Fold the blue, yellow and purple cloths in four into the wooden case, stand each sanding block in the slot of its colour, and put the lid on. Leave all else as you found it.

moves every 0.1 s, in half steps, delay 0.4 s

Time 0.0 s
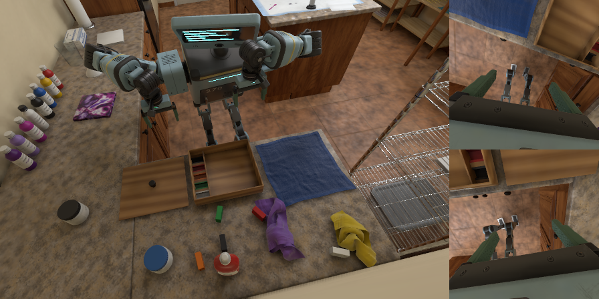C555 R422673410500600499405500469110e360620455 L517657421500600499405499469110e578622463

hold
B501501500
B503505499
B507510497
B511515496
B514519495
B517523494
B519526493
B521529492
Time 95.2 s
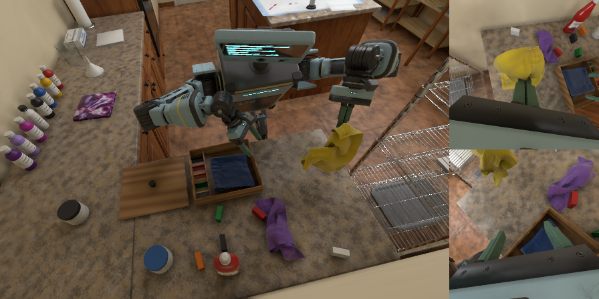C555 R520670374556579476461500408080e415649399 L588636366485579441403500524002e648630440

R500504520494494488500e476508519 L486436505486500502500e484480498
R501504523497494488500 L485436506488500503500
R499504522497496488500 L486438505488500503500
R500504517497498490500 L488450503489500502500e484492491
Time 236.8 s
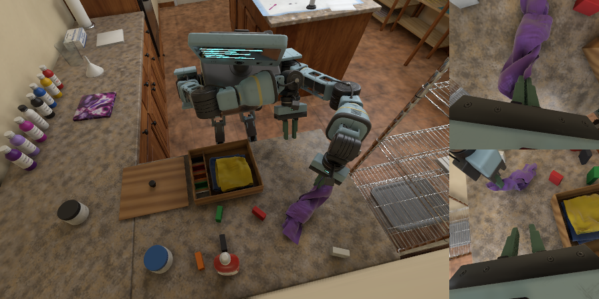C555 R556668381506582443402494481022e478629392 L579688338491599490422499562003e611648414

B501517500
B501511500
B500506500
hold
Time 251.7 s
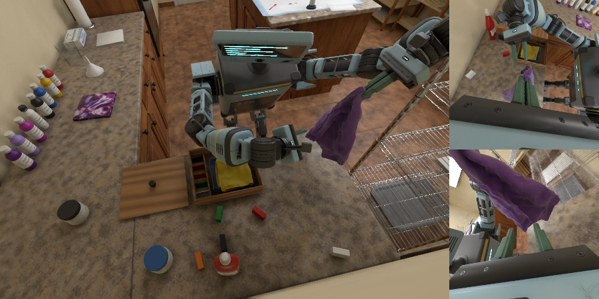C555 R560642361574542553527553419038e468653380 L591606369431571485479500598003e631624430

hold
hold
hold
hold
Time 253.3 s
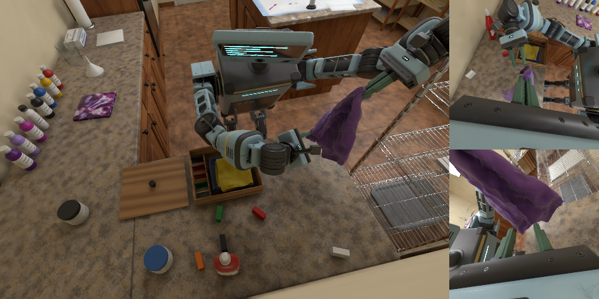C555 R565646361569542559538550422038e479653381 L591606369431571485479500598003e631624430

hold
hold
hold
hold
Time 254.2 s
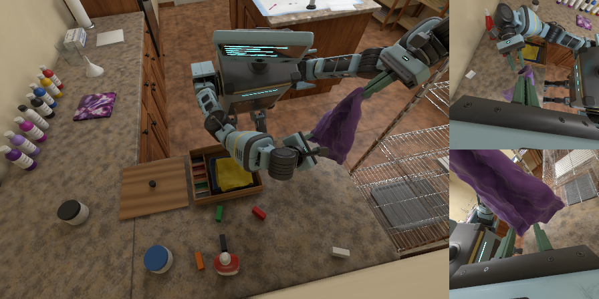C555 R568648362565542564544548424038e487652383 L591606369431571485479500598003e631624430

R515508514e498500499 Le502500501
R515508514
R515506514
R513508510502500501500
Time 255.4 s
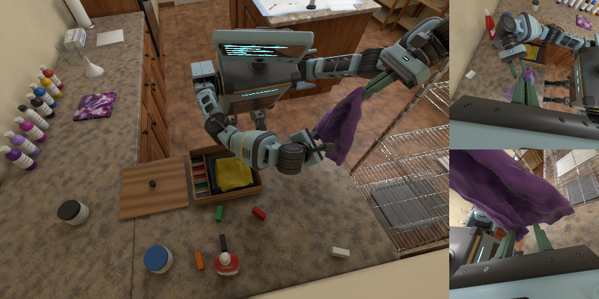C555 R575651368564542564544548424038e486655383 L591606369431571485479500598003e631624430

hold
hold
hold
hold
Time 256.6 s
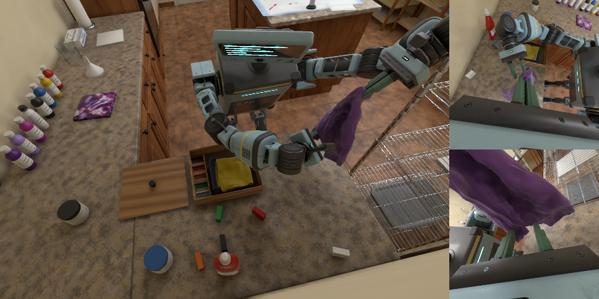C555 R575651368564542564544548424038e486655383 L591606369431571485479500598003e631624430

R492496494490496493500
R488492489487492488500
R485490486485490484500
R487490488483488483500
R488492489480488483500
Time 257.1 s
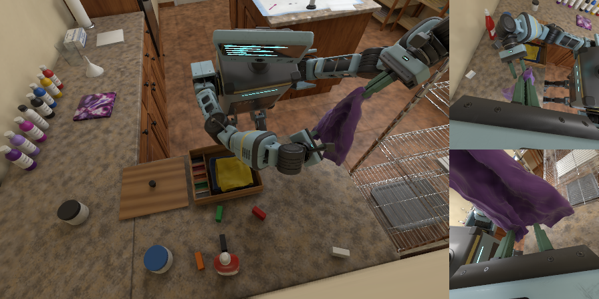C555 R574651367564542564545547424046e486655383 L591606369431571485479500598003e631624430

R492492491479488482500
R492494494478486479500
R494494495478486479500
R494494495480486480500
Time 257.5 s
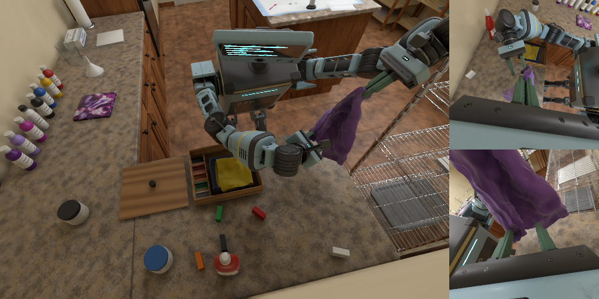C555 R571649365565542564555533423046e487653383 L591606369431571485479500598003e631624430

R494494495480486480500
R494494495478486479500
R492494494478486479500
R492494494480488480500
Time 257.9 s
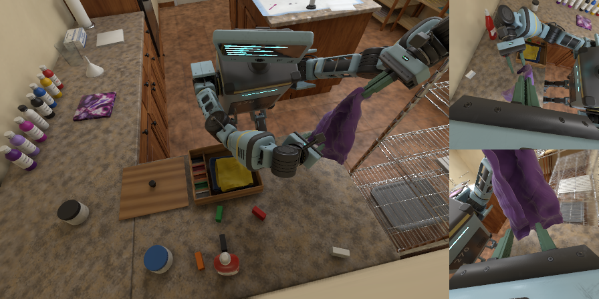C555 R570648363565542563566510426046e487653383 L591606369431571485479500598003e631624430

R495496494485490484500
R496498495488492489500
hold
hold
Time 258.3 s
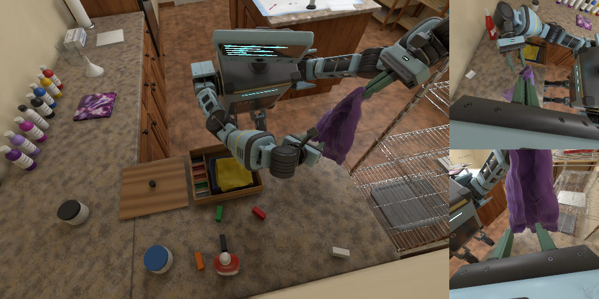C555 R568646362564542564574488434046e488652384 L591606369431571485479500598003e631624430

R500500500500500500500
hold
hold
hold
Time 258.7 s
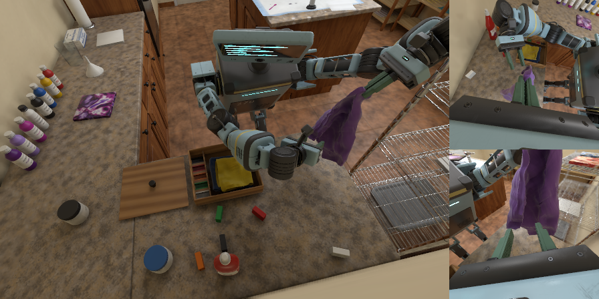C555 R567646361565542564576475440046e489651384 L591606369431571485479500598003e631624430

hold
hold
hold
hold
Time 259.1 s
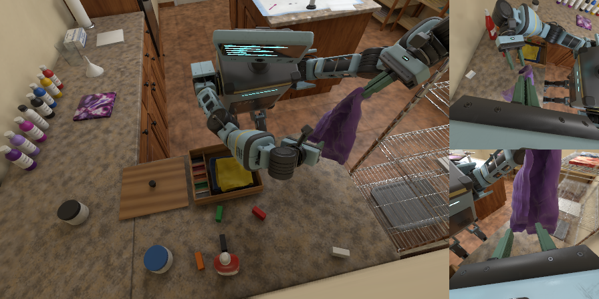C555 R567646361565542564576475440046e489651384 L591606369431571485479500598003e631624430

hold
hold
hold
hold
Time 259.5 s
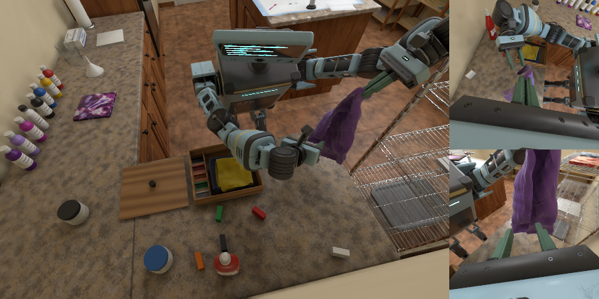C555 R567646361565542564576475440046e489651384 L591606369431571485479500598003e631624430

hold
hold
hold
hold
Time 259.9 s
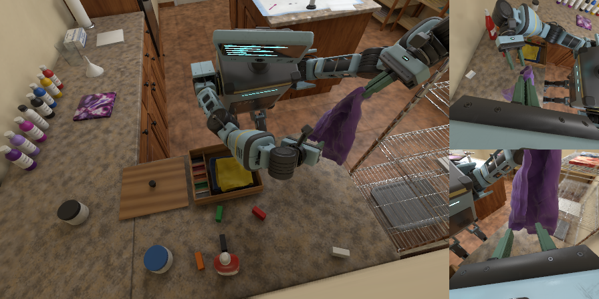C555 R567646361565542564576475440046e489651384 L591606369431571485479500598003e631624430

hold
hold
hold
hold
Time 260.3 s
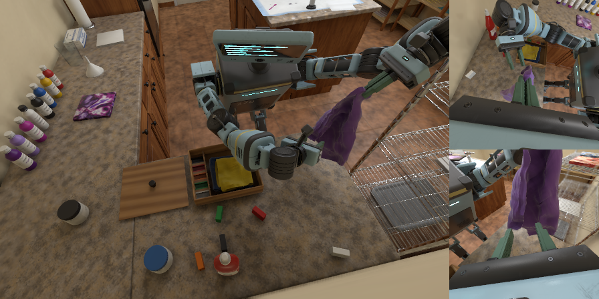C555 R567646361565542564576475440046e489651384 L591606369431571485479500598003e631624430

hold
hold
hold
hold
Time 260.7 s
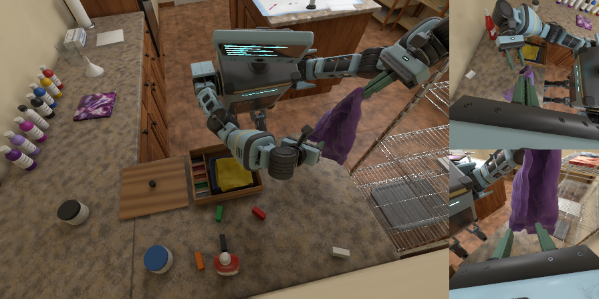C555 R567646361565542564576475440046e489651384 L591606369431571485479500598003e631624430

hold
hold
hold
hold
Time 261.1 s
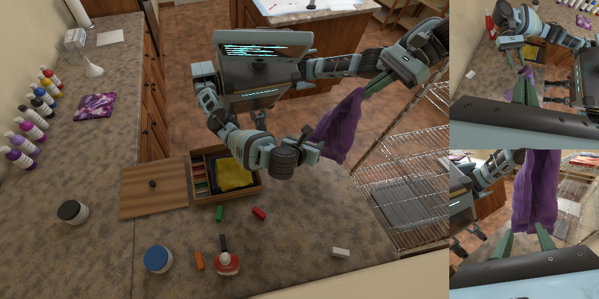C555 R567646361565542564576475440046e489651384 L591606369431571485479500598003e631624430

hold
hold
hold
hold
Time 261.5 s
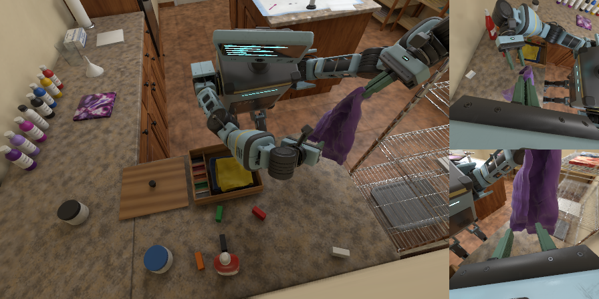C555 R567646361565542564576475440046e489651384 L591606369431571485479500598003e631624430

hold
R502500504
R505502506
R508506509
R512506511
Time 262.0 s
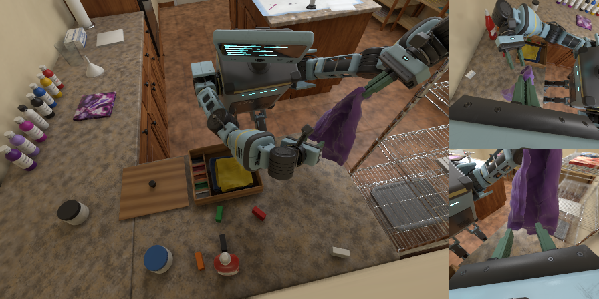C555 R567646361565542564576475440046e489651384 L591606369431571485479500598003e631624430

R513506512e489508494
R510506513e489506494
R508506509e494506498
R508504506
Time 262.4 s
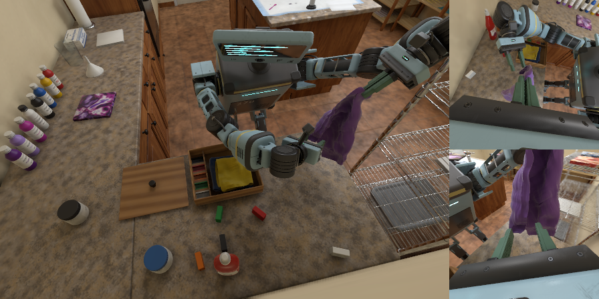C555 R569647363564542564576475440046e488652384 L591606369431571485479500598003e631624430

R505500504
hold
hold
hold
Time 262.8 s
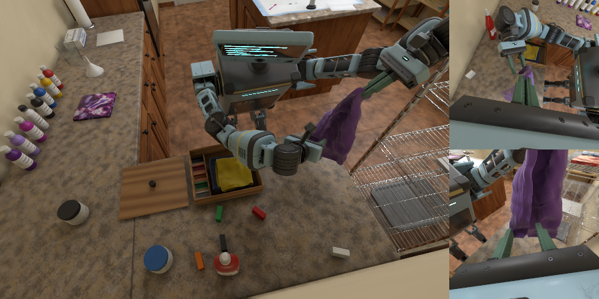C555 R571648365565542564576475440046e487654383 L591606369431571485479500598003e631624430

hold
hold
R499502502500500500460
R500502503500500500460
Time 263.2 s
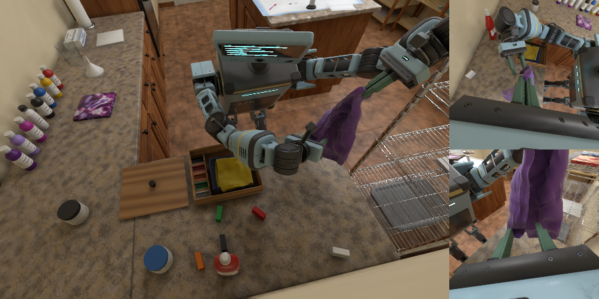C555 R571648365565542564576475440046e487654383 L591606369431571485479500598003e631624430

R500502503500500500460
hold
R499502502
R500502503500500500466
hold
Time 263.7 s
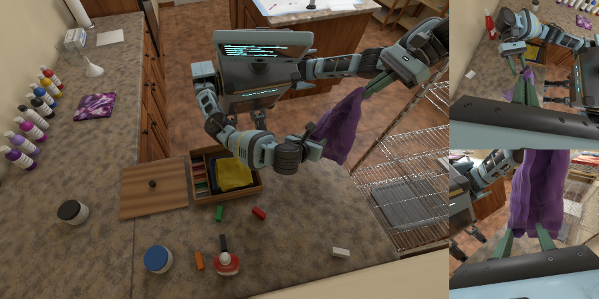C555 R571648366565542564576475440046e486654383 L591606369431571485479500598003e631624430

R500500500
hold
hold
hold
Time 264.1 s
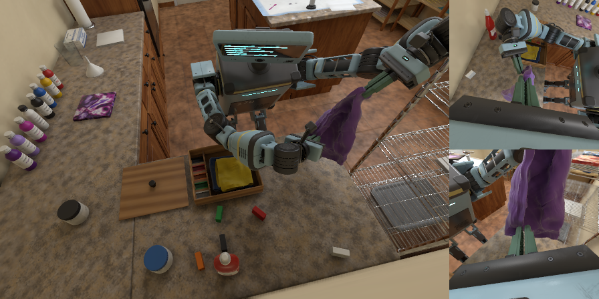C555 R571649366564542564576475440001e486655383 L591606369431571485479500598003e631624430

hold
hold
hold
hold
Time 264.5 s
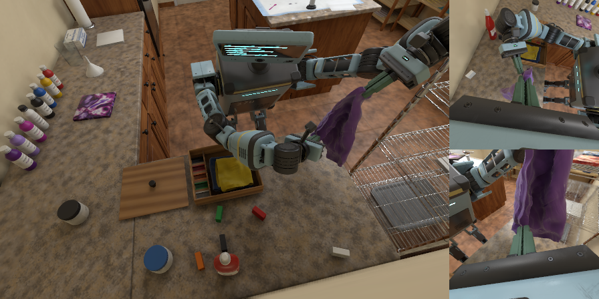C555 R571649366565542564576475440001e486655383 L591606369431571485479500598003e631624430

hold
hold
hold
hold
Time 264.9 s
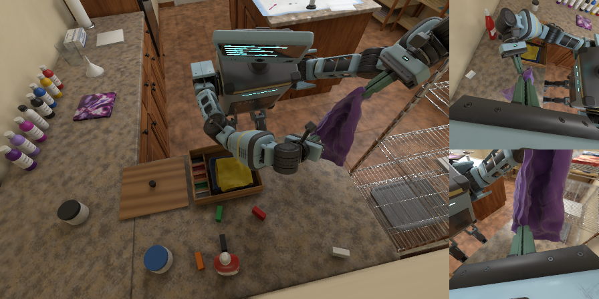C555 R571649366565542564576475440001e486655383 L591606369431571485479500598003e631624430

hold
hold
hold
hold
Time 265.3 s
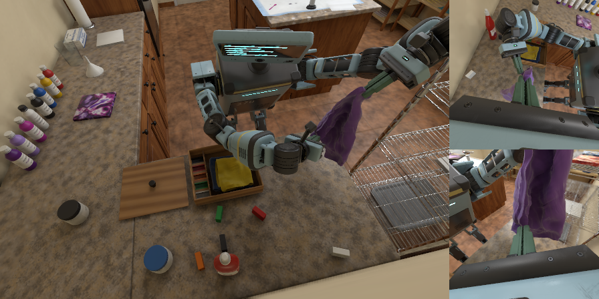C555 R571649366565542564576475440001e486655383 L591606369431571485479500598003e631624430

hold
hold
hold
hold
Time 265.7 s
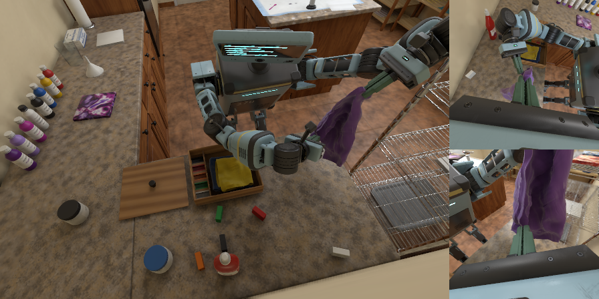C555 R571648366565542564576475440001e486655383 L591606369431571485479500598003e631624430

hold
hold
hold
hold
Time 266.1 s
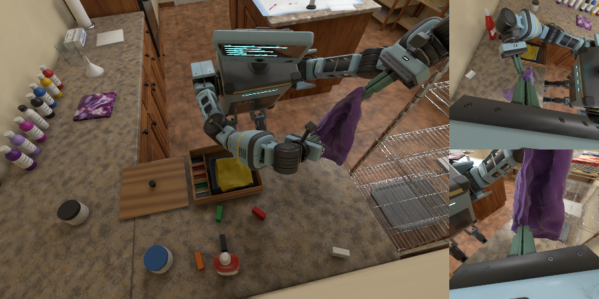C555 R571648366565542564576475440001e486655383 L591606369431571485479500598003e631624430

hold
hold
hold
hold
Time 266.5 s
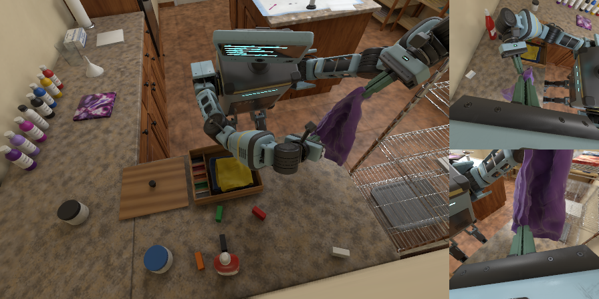C555 R571649366565542564576475440001e486655383 L591606369431571485479500598003e631624430

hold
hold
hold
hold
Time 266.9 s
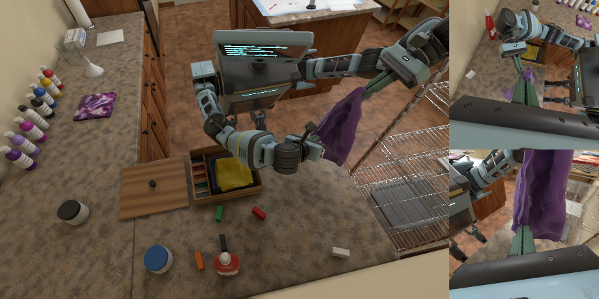C555 R571649366565542564576475440001e486655383 L591606369431571485479500598003e631624430

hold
R496498499499504502500 L504504501
R492496497498510503500 L510508500498500499500
R486494495498514506500 L514512501497502498500
R485492494498518506500 L518516503495502496500
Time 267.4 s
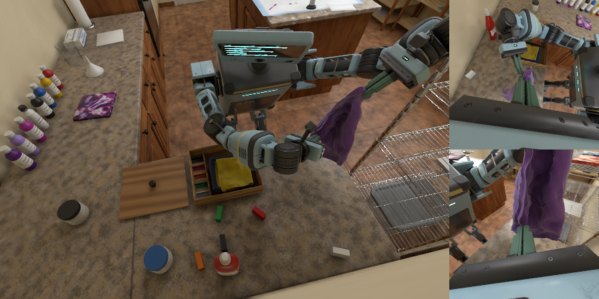C555 R571649366565542564576475440001e486655383 L591606369431571485479500598003e631624430

R483490493497520508500 L520518503494500498500
R483490493497520508500 L520520503496500499500
R485488494497518508500 L519520501497500498500
R486488492497518508500 L517520500495502496500
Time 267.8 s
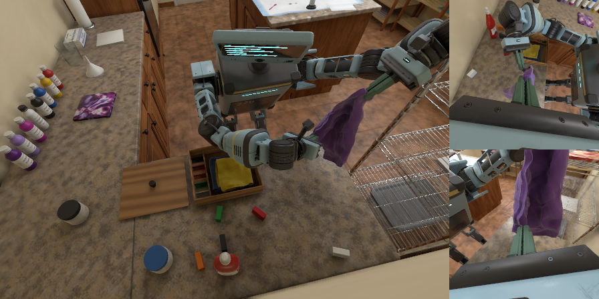C555 R569647365568545557571477434001e481655381 L594609369432571484479502598003e633625430

R485486494497520508500 L517522500494502498500
R485486494497520508500e463478503 L516524502494500498500
R488484493497520508500 L516524502495500496500
R489484494496520509500 L514524501497500498500e520514513
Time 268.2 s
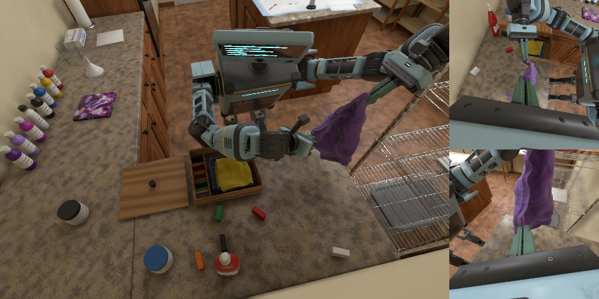C555 R566645364573551545562478424001e471654380 L598613369433572481479506598003e638629432

R490484493496520509500 L513526500496500499500e524516515
R492482494497520508500 L512526501494502498500
R494482495497520508500 L512526501495502496500
R495482496497520508500 L510526500495500496500
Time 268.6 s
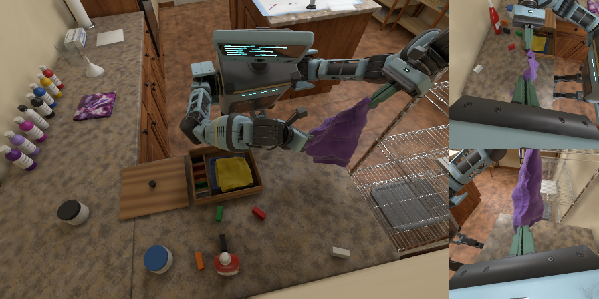C555 R563642362576556532550480416001e464650381 L602618369434572478480511597003e643633434

R494482495497520508500 L507526500494500498500
R496482495497520508500 L507526500496500499500
R498482496497520508500 L506526499497500498500
R498484496497518508500 L506526499495502496500
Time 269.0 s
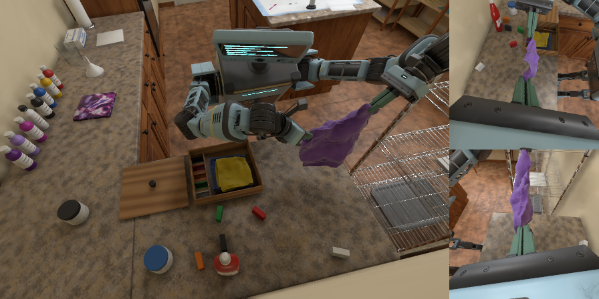C555 R561638361577562518538480410001e460644382 L604624369436573476480515597003e648637437

R498486496497514508500 L504520498
R498490499498512506500 L504514498497500500500
R498494499
L500502500498500499500
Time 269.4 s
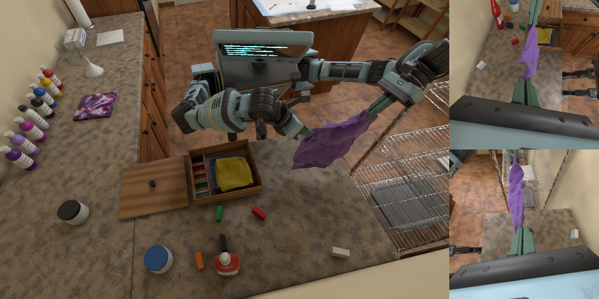C555 R560634360575566505525479405001e458638384 L606630369437573474481518596003e651642439

hold
hold
hold
hold
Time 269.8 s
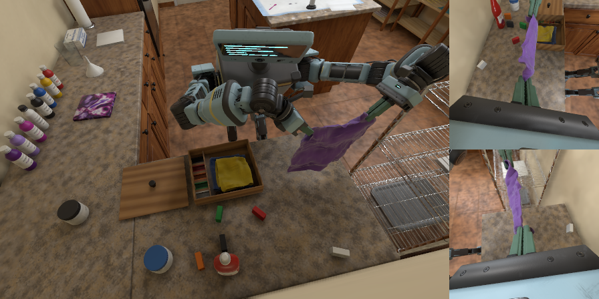C555 R560632360572569499519479404001e458635386 L606633369437573472481520596003e653644440

hold
hold
hold
hold
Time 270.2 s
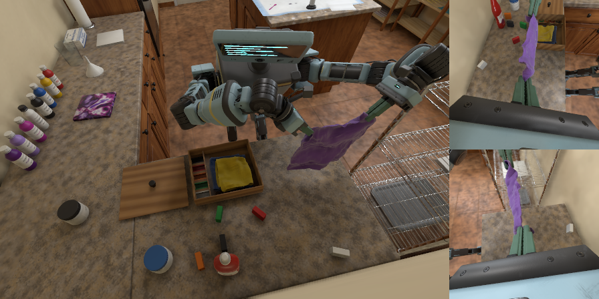C555 R560633360572569499519479404001e458635386 L606633369437573472481521596003e653644440

hold
R496500499 L504500501
R493500500500502503500 L509500502501500498500
R491500498499502504500 L509500502500498497500
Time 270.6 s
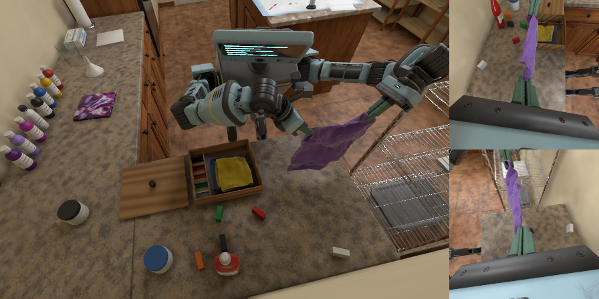C555 R560633360572569499519479404001e458635386 L606633369437573472481521596003e653644440

R491500498499500504500 L509500502500498497500
R490500497499500504500 L510500503
R490498497499502504500 L510500503502500497500
R491500498499502504500e498484506 L509500502
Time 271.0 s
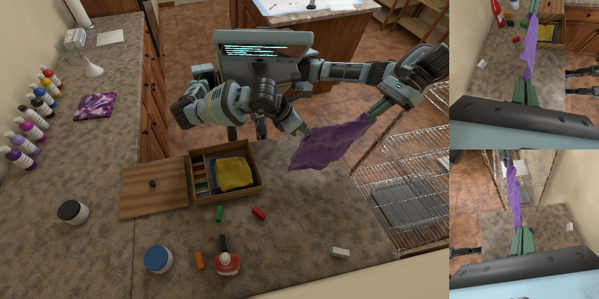C555 R559633360572570499519479404001e458634386 L607633369438573472481520596003e653644440

R491500498501500506500e500484507 L509500502500500497500
R490498497499500504500e500494503 L509500502500500497500
R491498498499502504500 L509500502500498497500
R491500498499502504500 L509502502500498497500e504494508
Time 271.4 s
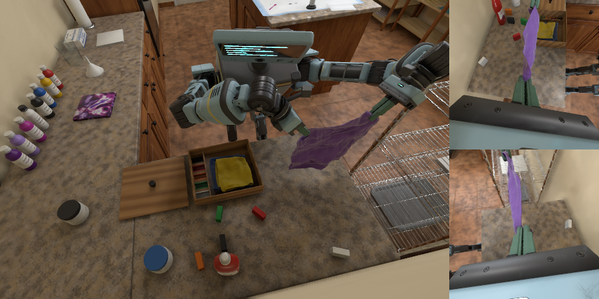C555 R557633359569572498519479404001e458633386 L609632370440575472481520596003e653644440

R502500501500500500500 L498500499500500500500e498500496
Le496504492
hold
hold
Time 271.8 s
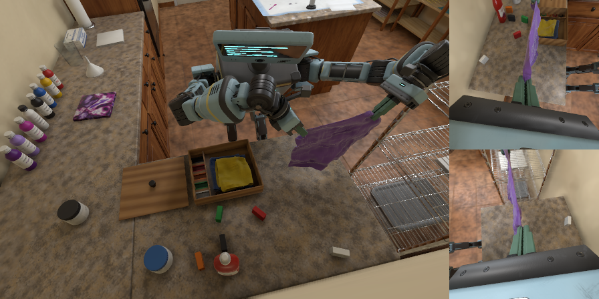C555 R555632359567575497519480404001e457632387 L611633370441576472481521596003e653643441

hold
R500500500
L500500500
hold
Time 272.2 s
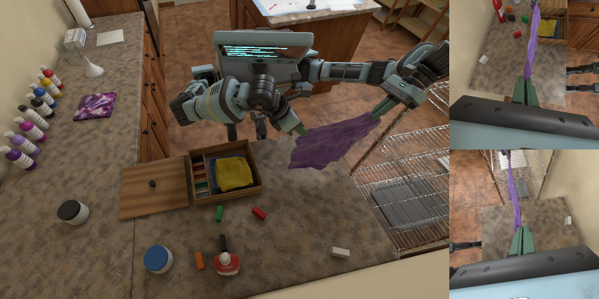C555 R555633359567574497519480404001e457632387 L611633370441576472481520596003e653644440

hold
hold
hold
hold
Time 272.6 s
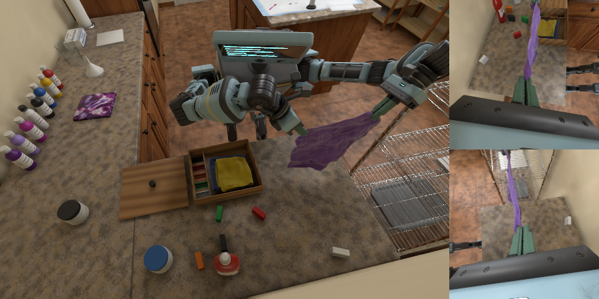C555 R555632359567574497519480404001e457632387 L611633370441576472481521596003e653644440

hold
hold
hold
R497500510500500503500 L496504512501500498500
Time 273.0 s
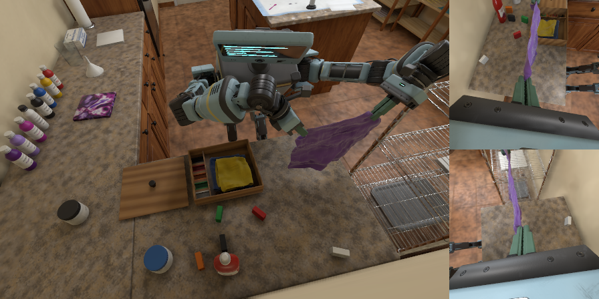C555 R555632359567574497519480404001e457632387 L611633370441576472481521596003e653644440

R493502522 L494508525502500497500
R488504536502502504500 L491510538504500498500
R484504545504502505500 L485510546504500498500
R483504550502500507500 L486512549504500498500
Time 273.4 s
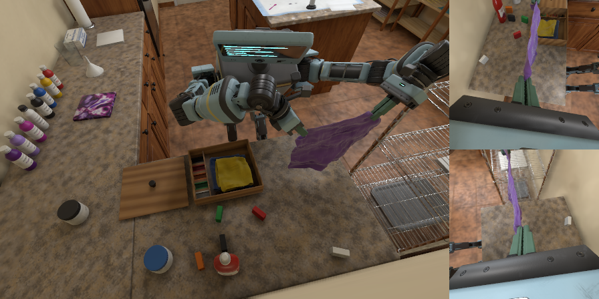C555 R555633360566575498519480404001e457631387 L610633371441576472481520596003e654644441

R486506549502500507500e478490509 L486514549505500496500
R486504549504500505500e478488509 L486514549507500498500e517504530
R486504549504500505500e478490509 L486514552507500498500
R486506549504500505500 L488514550504500498500
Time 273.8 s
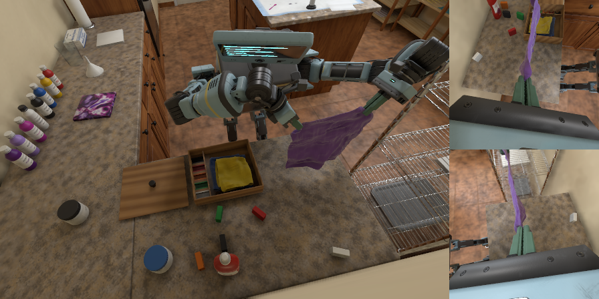C555 R553633368564577498519482404001e454631388 L608635379443577473481519596003e657646445

R486508549504500505500 L489514549504500498500
R488508550505500504500 L489514549507500498500
R489512549505500504500 L489516549
R491520543504500505500 L491522543504500498500
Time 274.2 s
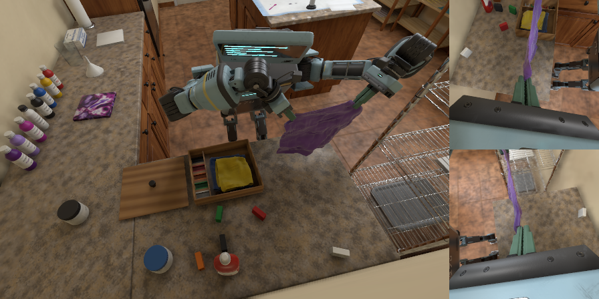C555 R549635378561580499519484403001e449629390 L605638390444580476481515597003e661647451

R495528531504500505500e488500503 L493528532505500496500
R499534502502500504500 L500534503505500496500
R503536475501502506500 L506536475504500495500
R507538460501502506500 L508536459502500494500
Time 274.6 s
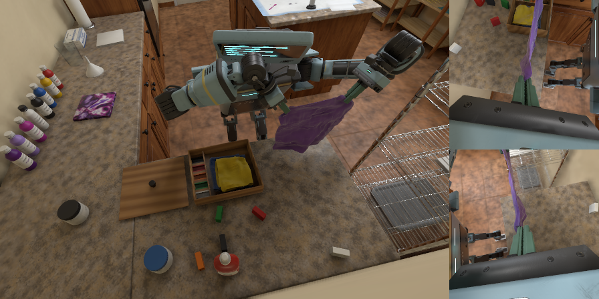C555 R547638389558581501519488403001e446628391 L602642401446581478480513597003e664649457

R508534456499500504500 L509532457501500496500
R508530456499500504500 L509528457501500496500e495502486
R508528456499500504500 L509528457499500494500
R508528456499500504500 L511526456499498494500
